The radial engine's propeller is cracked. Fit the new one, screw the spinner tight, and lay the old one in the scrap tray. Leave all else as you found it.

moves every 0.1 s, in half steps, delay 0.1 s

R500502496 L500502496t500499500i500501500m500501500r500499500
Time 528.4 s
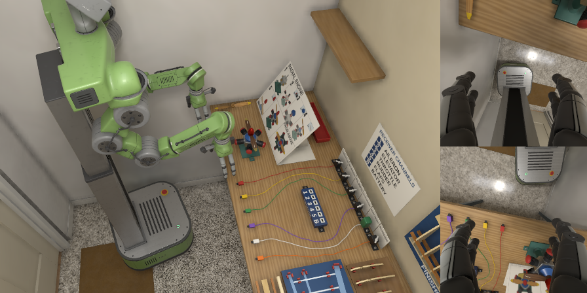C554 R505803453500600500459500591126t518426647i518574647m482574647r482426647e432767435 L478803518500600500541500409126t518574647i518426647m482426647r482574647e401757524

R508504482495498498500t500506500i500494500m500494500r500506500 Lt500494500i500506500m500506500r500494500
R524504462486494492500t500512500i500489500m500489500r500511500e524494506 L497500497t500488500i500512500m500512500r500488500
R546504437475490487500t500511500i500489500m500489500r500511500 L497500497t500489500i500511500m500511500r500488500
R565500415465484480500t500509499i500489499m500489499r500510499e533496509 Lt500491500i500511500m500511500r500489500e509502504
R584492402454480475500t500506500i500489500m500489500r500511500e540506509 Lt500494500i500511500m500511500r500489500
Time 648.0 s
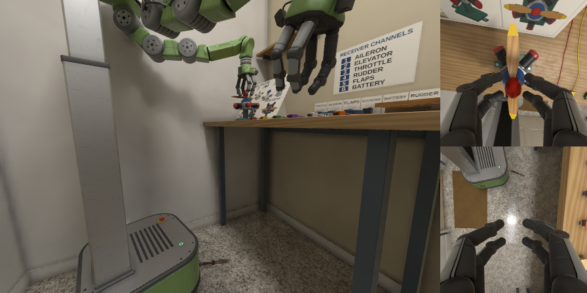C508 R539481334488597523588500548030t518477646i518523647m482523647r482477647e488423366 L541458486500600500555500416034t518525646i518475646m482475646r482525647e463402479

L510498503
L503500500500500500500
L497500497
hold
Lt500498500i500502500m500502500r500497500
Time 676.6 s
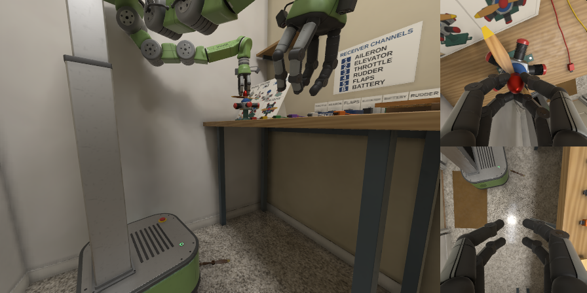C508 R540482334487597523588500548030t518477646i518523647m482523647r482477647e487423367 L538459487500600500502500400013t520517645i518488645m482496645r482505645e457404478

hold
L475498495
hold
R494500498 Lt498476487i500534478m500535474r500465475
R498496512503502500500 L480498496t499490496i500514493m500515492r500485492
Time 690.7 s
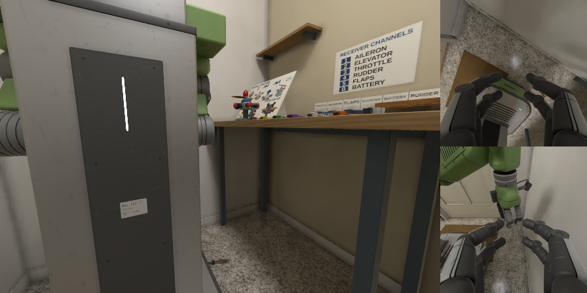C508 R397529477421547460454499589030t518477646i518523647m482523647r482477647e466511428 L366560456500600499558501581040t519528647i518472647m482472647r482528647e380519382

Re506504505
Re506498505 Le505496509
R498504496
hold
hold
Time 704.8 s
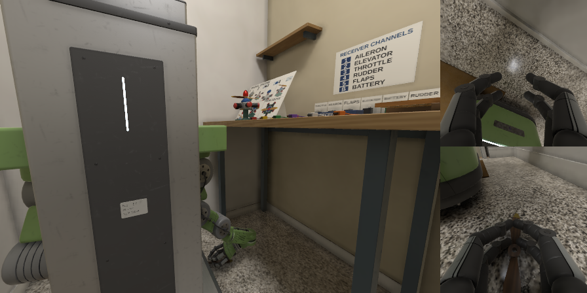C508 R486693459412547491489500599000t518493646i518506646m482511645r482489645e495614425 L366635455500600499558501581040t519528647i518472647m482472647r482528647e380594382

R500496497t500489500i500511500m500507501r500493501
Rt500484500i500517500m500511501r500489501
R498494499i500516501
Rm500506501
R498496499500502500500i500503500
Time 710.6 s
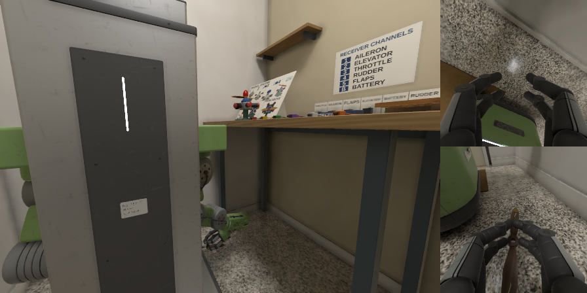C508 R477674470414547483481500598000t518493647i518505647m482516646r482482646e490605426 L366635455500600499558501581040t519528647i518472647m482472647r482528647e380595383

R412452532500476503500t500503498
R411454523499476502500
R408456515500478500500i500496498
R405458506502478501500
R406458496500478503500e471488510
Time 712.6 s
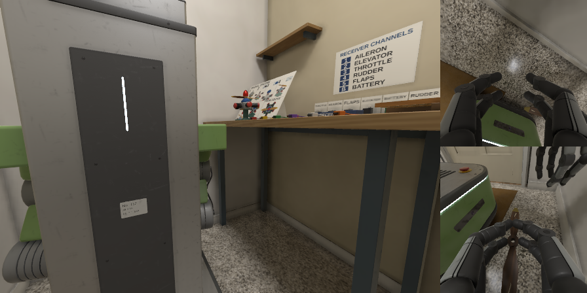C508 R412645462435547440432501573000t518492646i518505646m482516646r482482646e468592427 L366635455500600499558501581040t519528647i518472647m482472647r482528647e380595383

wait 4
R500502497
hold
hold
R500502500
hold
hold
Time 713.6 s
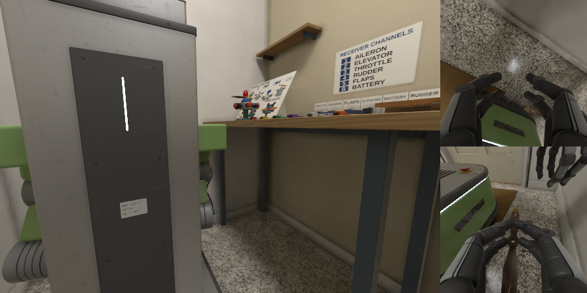C508 R412645462435547440432501573000t518492646i518505646m482516646r482482646e468592428 L366635455500600499558501581040t519528647i518472647m482472647r482528647e380595383

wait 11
Ri500497499
Ri500497499
Ri500497499
Rt500502499i500497498
hold
hold
hold
hold
Rt500502499
R498496499 L500498500
R498490499e503494503 L500490500e502484507
R500484497e503486503 L498484499e503476505
R498478499e503476503 L498478499e502468504
R498470499e502468504 L498472499e503464505
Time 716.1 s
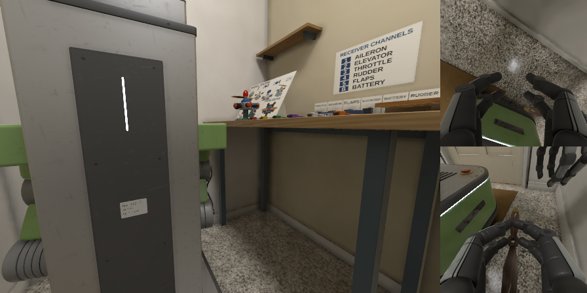C508 R412643462435547440432501573000t518492646i518506646m482516646r482482646e468590427 L366633455500600499558501581040t519528647i518472647m482472647r482528647e380593383

R498464499e502464504 L500466500e502460507
R500458497e503460503 L500460500e502454507
R498456499e502456504 L500456500e502450507
R498458499e502456504 L498458499e503450505
R498460499e503456505 L498460499e503452505
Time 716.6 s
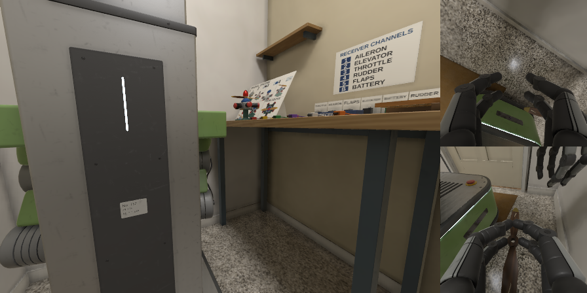C508 R412632462435547440432500573000t518492646i518506646m482516646r482482646e468581427 L366622456500600499558501581040t519528647i518472647m482472647r482528647e380583383

R500460497e503456505 L498460499e503452505
R501460498e503456505 L498462499e503452505
R500458500e503456505 L498460499e503450505
R498458499e503456505 L501458498e503450505
R498460499e503456505 L501460498e505452507
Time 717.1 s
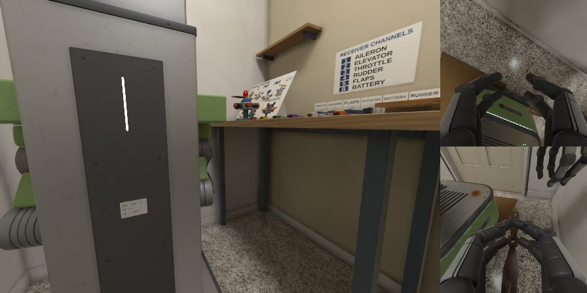C508 R412621462435547440432501573000t518492646i518506646m482516646r482482646e468569427 L366611456500600499558501581040t519528647i518472647m482472647r482528647e380572383

R500460497e503456505 L498462499e505452507
R498458499e503456505 L498460499e504450508
R498460499e503456505 L498460499e504450508
R498462499i500496499e502458507 L498464499e505454507
R500464497e503458505 L498464499e505454507
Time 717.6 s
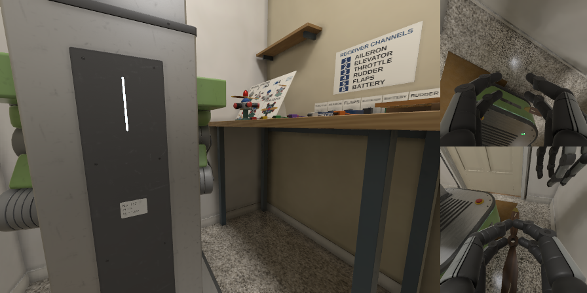C508 R412609462435547440432500573000t518492646i518506646m482516646r482482646e468558427 L366599456500600499558501581040t519528647i518472647m482472647r482528647e380560383

R500458497e503456505 L500460500e504452508
R498458499i500496498e503456505 L500460500e504452508
R498460499e502456507 L498460499e505452507
R497462497e502456507 L500462497e505452507
R497462497e503456505 L500462497e505454507
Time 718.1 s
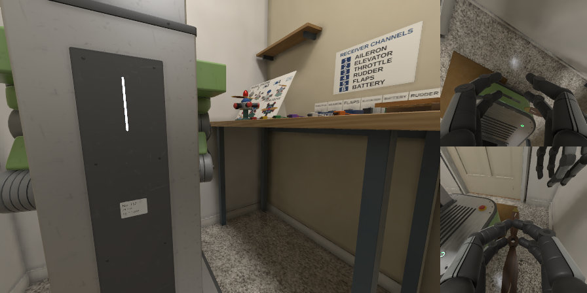C508 R412598462435547440432501573000t518492646i518505646m482516646r482482646e468547427 L366588456500600499558501581040t519528647i518472647m482472647r482528647e379549383

R500462497e503458505 L498464499e504454508
R500462497e503458505 L498462499e504454508
R498462499e504458508 L498462499e504454508
R498462499e504458508 L498462499e504454508
R498462499e504458508 L498464499e504454508
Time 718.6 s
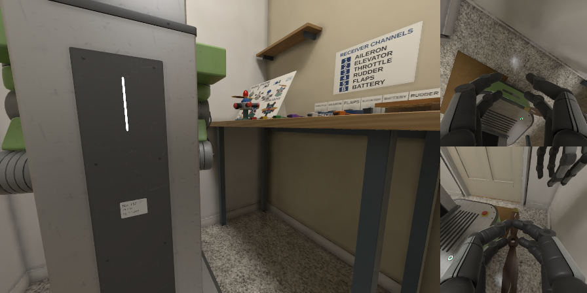C508 R412587462435547440432501573000t518492646i518505646m482516646r482482646e468536427 L366578456500600499558501581040t519528647i518472647m482472647r482528647e379539383

R497462497e502458507 L498464499e504454508
R497464497e504458508 L500464497e504456508
R500464497e505460507 L498464499e504456508
R500464497e505460507 L498466499e504456508
R498462499e504458508 L498462499e505454509
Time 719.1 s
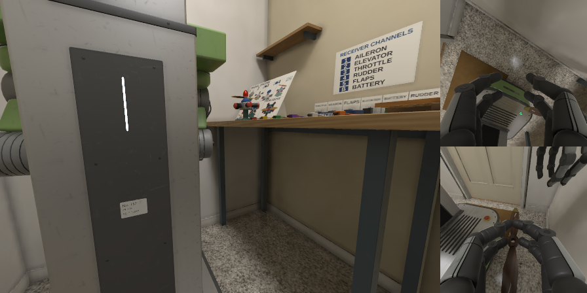C508 R412577462435547440432501573000t518492646i518505646m482516646r482482646e468526427 L366567456500600499558501581040t519528647i518472647m482472647r482528647e379528383

R497464497e504458508 L500464497e504456508
R497464497e504460508 L498464499e505456509
R500466497e504460508 L498466499e505458509
R500466497e504460508 L498466499e505458509
R498466499e504460508 L500466497e505458509
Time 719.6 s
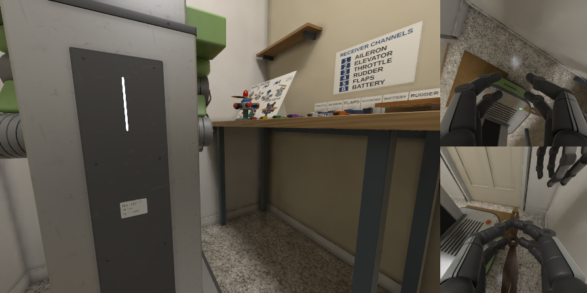C508 R412567462435547440432500573000t518492646i518505646m482516646r482482646e468516427 L366557456500600499558501581040t519528647i518472647m482472647r482528647e379518383

R497466497e504462508 L500468497e505458509
R498468496e504464508 L498470499e505458509
R498468496e504462508 L498468499e505458509
R498466499e504462508 L497466497e505458509
R498466499e504462508 L497466497e505460509
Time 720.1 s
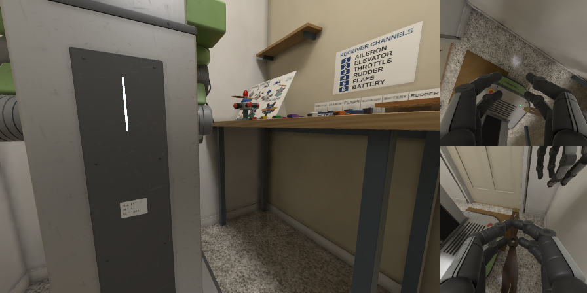C508 R412558462435547440432501573000t518492646i518505646m482516646r482482646e468507427 L366548456500600499558501581040t519528647i518472647m482472647r482528647e379509382

R498468499e504462508 L498470499e505460509
R498470496e504464508 L498470499e505460509
R498474496e505466509 L498474499e505464507
R497480497i500497499e504470511 L500482497e505470507
R498488499e504478514 L500488497e507478508
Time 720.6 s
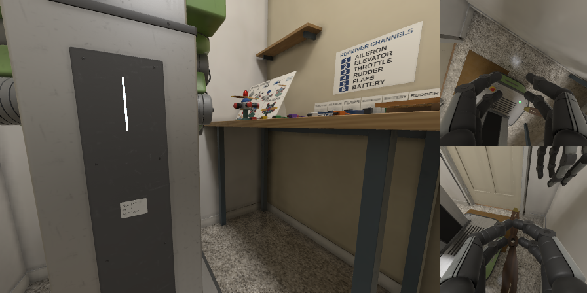C508 R412549462435547440432501573000t518492646i518505646m482516646r482482646e468498427 L366539456500600499558501581040t519528647i518472647m482472647r482528647e379500382

R498496499
Re505494509 Le505492509
hold
R498500496
hold
hold
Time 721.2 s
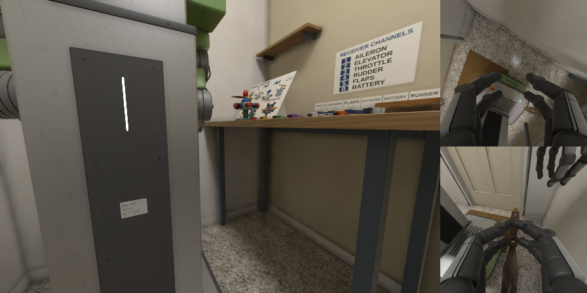C508 R412547462435547440432501573000t518492646i518505646m482516646r482482646e468495427 L366538456500600499558501581040t519528647i518472647m482472647r482528647e379498382

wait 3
R497498497 L497498497
R497490497e504486508 L497492497e504484511
R500482497i500496498e505476509 L498482499e505474509
R500474497e505468509 L498474499e505466509
R498466496e505462509 L498466499e505460509
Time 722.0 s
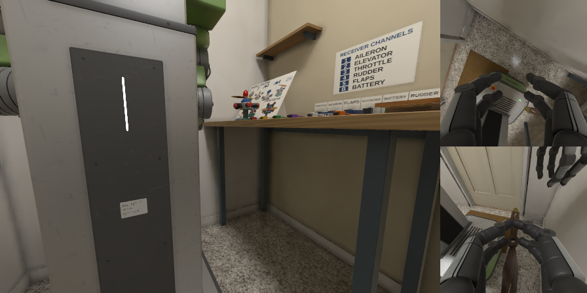C508 R412544462435547440432500573000t518492646i518505646m482516646r482482646e468493427 L366534456500600499558501581040t519528647i518472647m482472647r482528647e379496382

R497458497e504456508 L500460497e505454509
R497452497e505452509 L500452497e504448511
R497452497e505450509 L497452497e506446512
R498452496e505448509 L497452497e506444512
R498454496e505448509 L498456499e507446511
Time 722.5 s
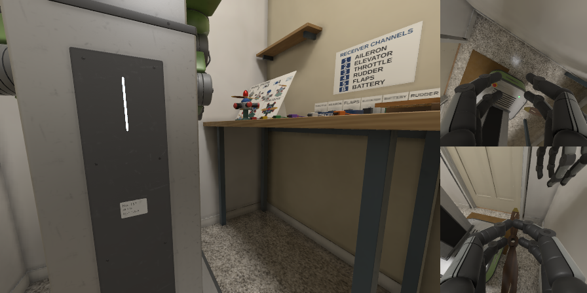C508 R412532462435547440432500573000t518492646i518505646m482516646r482482646e468482426 L366522456500600499558501581040t519528647i518472647m482472647r482528647e379484382

R497458497e504450511 L498458499e507448511
R498460499e504452511 L497460497e507450511
R498458499e504452511 L498458496e507450511
R498456496e505450509 L500458497e507450511
R498456496e505450509 L498458499e506448512
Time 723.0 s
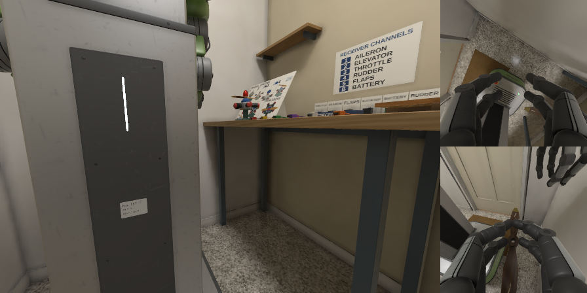C508 R412520462435547440432500573000t518492646i518505646m482516646r482482646e468470427 L366510456500600499558501581040t519528647i518472647m482472647r482528647e379472382

R498456496e504450511 L497456497e506448512
R497456497e504450511 L497456497e506448512
R497460497e504452511 L498460496e507450511
R497458497i500497499e506452512 L500458497e506450512
R498460496e506452512 L498460499e506452512
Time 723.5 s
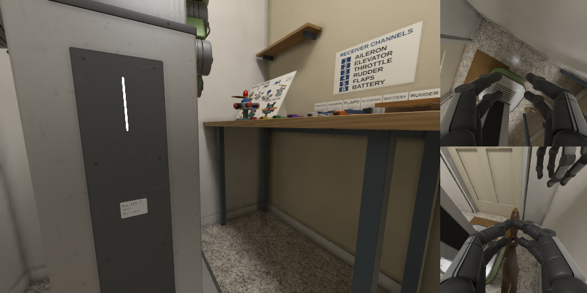C508 R412508462435547440432500573000t518492646i518505646m482516646r482482646e468458426 L366498456500600499558501581040t519528647i518472647m482472647r482528647e379460382

R498458496e506452512 L498458499e506450512
R497458497e506452512 L497458497e506450512
R497460497e506452512 L497460497e506452512
R497462497e506454512 L497462497e506452512
R497460497e506454512 L498462496e506452512
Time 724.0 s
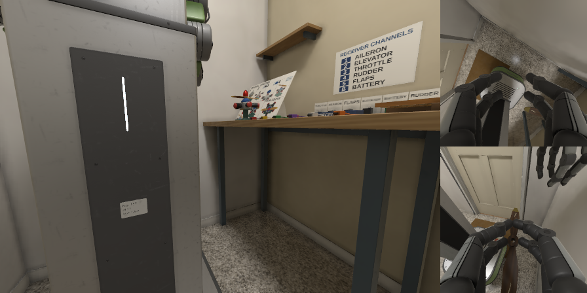C508 R412496462435547440432500573000t518492646i518505646m482516646r482482646e468446426 L366487456500600499558501581040t519528647i518472647m482472647r482528647e379448382

R498460496e506452512 L498460496e506452512
R497462495e506454512 L498462499e507454513
R497460495e506454512 L498460499e507452513
R497460497e506454512 L497460497e507452513
R497460497e506452512 L497460497e507452513
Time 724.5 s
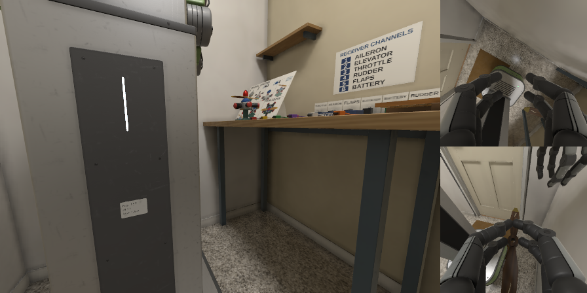C508 R412485462435547440432500573000t518492646i518505646m482516646r482482646e468435426 L366475456500600499558501581040t519528647i518472647m482472647r482528647e379437382

R497462497i500496498e506454512 L498462496e507454513
R498464496e506456512 L498464496e507456513
R498466496e506458512 L497466497e507458513
R495470496e504460514 L497470497e507460513
R495478496e505464517 L497478497e507466511
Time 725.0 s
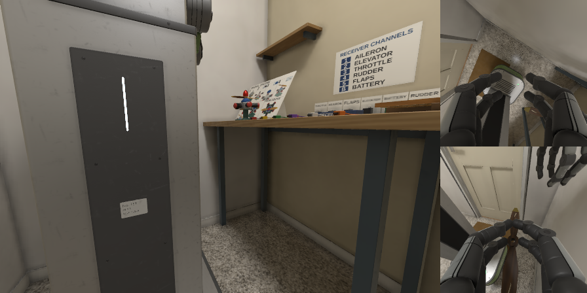C508 R412475462435547440432500573000t518492646i518505646m482516646r482482646e468425426 L366465456500600499558501581040t519528647i518472647m482472647r482528647e379427382

R498488496e506474515 L497488497e507474511
R498496496 Le507486513
L500500497
Re507494513 Le507494513
hold
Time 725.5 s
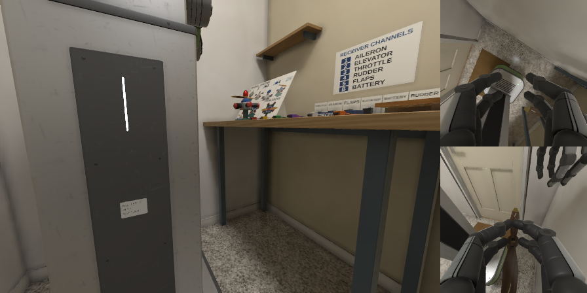C508 R412472462435547440432500573000t518492646i518505646m482516646r482482646e468420426 L366462456500600499558501581040t519528647i518472647m482472647r482528647e379423382

hold
hold
hold
L497502497
hold
hold
Ri500497499
hold
hold
hold
hold
hold
hold
hold
hold
hold
hold
hold
Ri500496498
hold
hold
hold
hold
hold
hold
hold
hold
hold
hold
hold
hold
hold
hold
hold
hold
Ri500497499
hold
hold
hold
hold
hold
hold
hold
hold
hold
hold
hold
hold
hold
Ri500496498
hold
hold
hold
hold
hold
hold
hold
hold
hold
hold
hold
hold
hold
hold
hold
hold
hold
hold
Ri500497499
hold
hold
hold
hold
hold
hold
hold
hold
hold
hold
hold
hold
hold
hold
hold
hold
Ri500496498
hold
hold
hold
hold
hold
hold
hold
hold
hold
hold
hold
hold
hold
hold
hold
hold
hold
hold
hold
hold
hold
hold
Ri500497499
hold
hold
hold
hold
hold
hold
hold
hold
hold
hold
hold
hold
hold
hold
hold
hold
hold
hold
Ri500496498
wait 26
Ri500497499
hold
hold
hold
hold
hold
hold
hold
hold
hold
hold
hold
hold
hold
R501492506501506498500 L488498498501498506500
R507480516501510498500 L477490500500496513500
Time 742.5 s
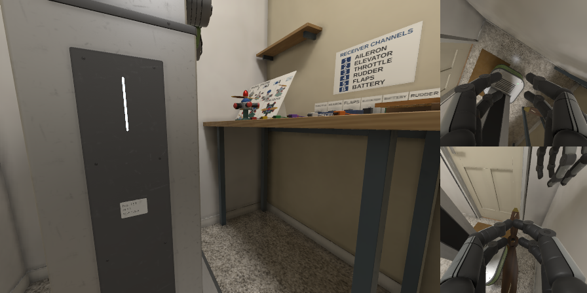C508 R412472462435547440432501573000t518492646i518505646m482516646r482482646e468420426 L366462456499600499558501582040t519528647i518472647m482472647r482528647e379422382

R517464529500516500500 L463482501501494521500
R524454540499522502500 L453476501500492528500
R532444549500526500500 L449472502501490534500e510494526
R537440553500528500500 L448466501502488535500
R540440553500530500500e516496515 L448462501502488535500e511492527
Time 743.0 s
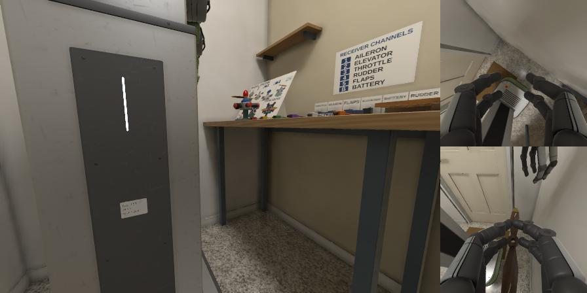C508 R419459474425547453447500585000t518492646i518505646m482516646r482482646e470416426 L355455457476597499550513585040t519528647i518472647m482472647r482528647e380421383

R542442552500530500500e516500515 L447460498502488535500e511488527
R546440551500528500500i500496498e516496521 L452454499502488535500e511486527
R552442547500528500500 L454452496502488535500e513486529
R555444547500528500500e520490524 L457448493502486535500e514484527
R557446544500530500500 L461446491504484534500e514484527
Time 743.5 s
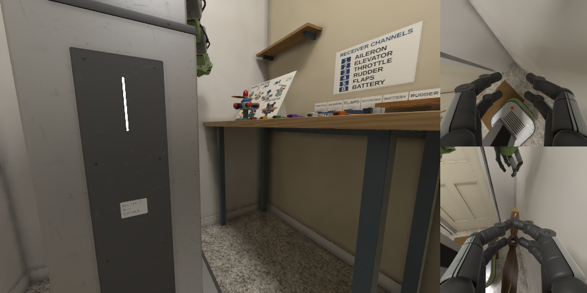C508 R432443489415547475472500596000t518492646i518505646m482516646r482482646e474415425 L342442457447585497534525591040t519528647i518472647m482472647r482528647e380421386

R558452539498528499500e521492525 L465444489504484534500e514484527
R558456534500526500500 L466440488504484534500e515482525
R548466526500520500500 L469438485504484534500e516484528
R537472517500516500500 L473436483505484532500e517482527
R524480512501512498500 L477436481505482532500e517480527
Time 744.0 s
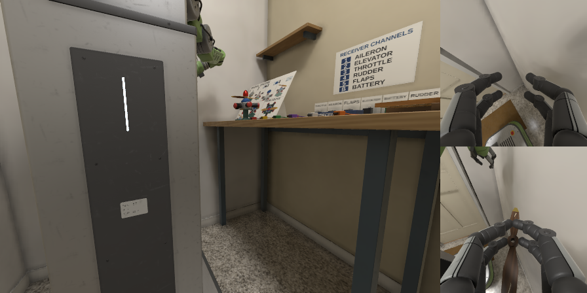C508 R449431500412546496496501600000t518492646i518505646m482516646r482482646e479414427 L333422454423563490510528596040t519528647i518472647m482472647r482528647e381421390

R513486506503508500500 L479434478506482533500e517482527
R506490502503504500500 L485434475508482532500e518480525
R503492500 L489434473506480531500e519482528
R498492499 L493432471506480531500e519482531
Re520538532 L495432468506480531500e520480526
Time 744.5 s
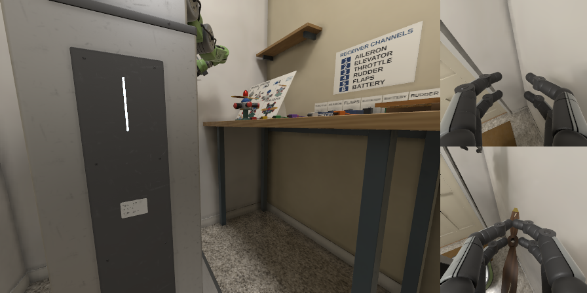C508 R452430502411546500500501600000t518492646i518505646m482516646r482482646e480414427 L330404448411542480488522597040t519528647i518472647m482472647r482528647e383420392

Re519536531 L501432464507480529500e520480526
L506434461507478529500e520486532
L509438461509478528500
L508444465507480526500
L504458473505486519500
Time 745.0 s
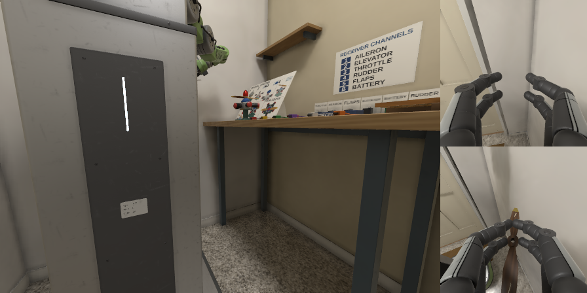C508 R452430502411546500500501600000t518492646i518505646m482516646r482482646e480415427 L333385440408520466467508594040t519528647i518472647m482472647r482528647e384419395

L499474479503490513500
L496490486502494507500
R495496496
L491504495
hold
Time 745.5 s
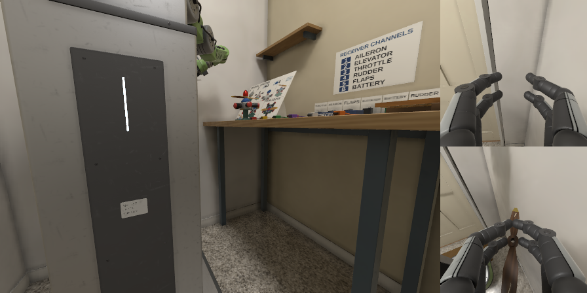C508 R452430502411546500500501600000t518492646i518505646m482516646r482482646e480414427 L335380436409513461461503592040t519528647i518472647m482472647r482528647e385418396

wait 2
R495494496 L489504494
R493490497 L488506496
R493490497 L488506496
Re517528529
Ri500497499e519528528
Re518522525 L491504495
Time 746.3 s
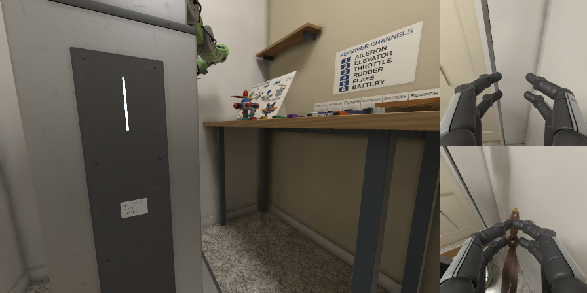C508 R452427502412547500500499600000t518492646i518505646m482516646r482482646e480415428 L334380436409513461461503592040t519528647i518472647m482472647r482528647e384418396

hold
R494506495
hold
hold
hold
hold
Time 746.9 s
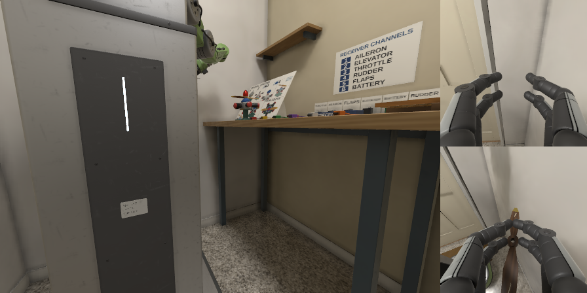C508 R452428502412547500500500600000t518492646i518505646m482516646r482482646e480418428 L334380436409513461461503592040t519528647i518472647m482472647r482528647e384418396

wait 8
B500500498
B500500492
B499499483
R495504496500502500500 B498498473
B498498464
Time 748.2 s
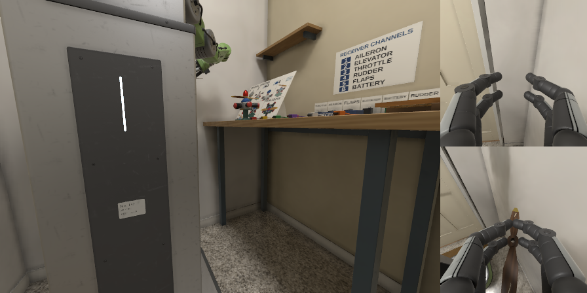C508 R457428502412547503503500600000t518492646i518505646m482516646r482482646e482418427 L337380440408513464464503593040t519528647i518472647m482472647r482528647e385418397

R498502496500500500500 B498498455
R495502496 B498497447
Ri500496499 B497497440
B496497434
Ri500496498 B496496428
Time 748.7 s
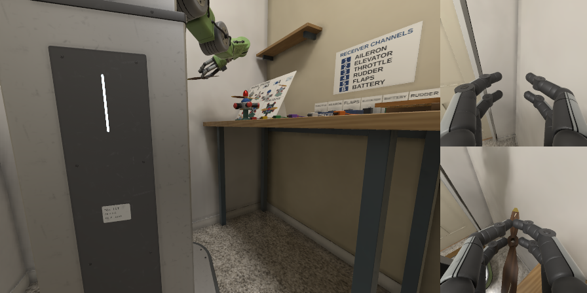C508 R484428495414547520522500597000t518492646i518505646m482516646r482482646e494418418 L354380457403513481482503598040t519528647i518472647m482472647r482528647e393418405

B496496423
B496496421
B496496418
B496495417
B496495417
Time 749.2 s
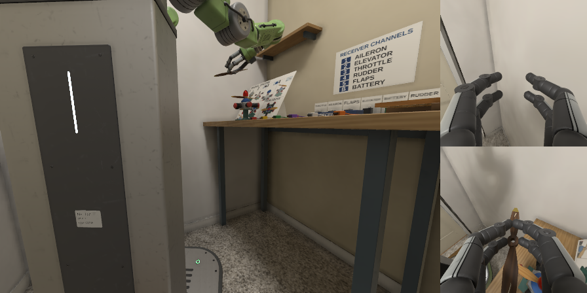C508 R522428475423547544550500587000t518492646i518505646m482516646r482482646e508418399 L387380475401513510511503599040t519528647i518472647m482472647r482528647e408418414

B496496420
B496497422
L505494478 B496497424
R507498475 L509492474 B496496428
L505496481 B496495434
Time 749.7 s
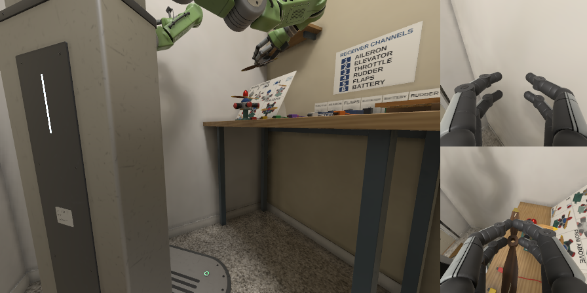C508 R551428446439547564572500569000t518492646i518505646m482516646r482482646e518417374 L422381485408513538539503592040t519528647i518472647m482472647r482528647e427418418

B496496441
R489500504 L489506507 B497497450
B498498458
L491506505500502500500 B499499466
B498501473
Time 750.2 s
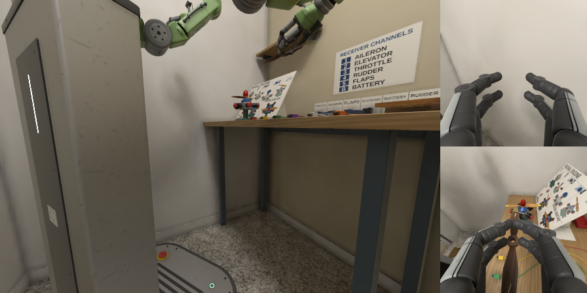C508 R567428422452547574584500554000t518492646i518505646m482516646r482482646e520417357 L447380485417513555556503583040t519528647i518472647m482472647r482528647e440418418

R495500483 B498501483
B499500493
R492498478 B504497499
B512494501
R498502493 L503504497 B521490501
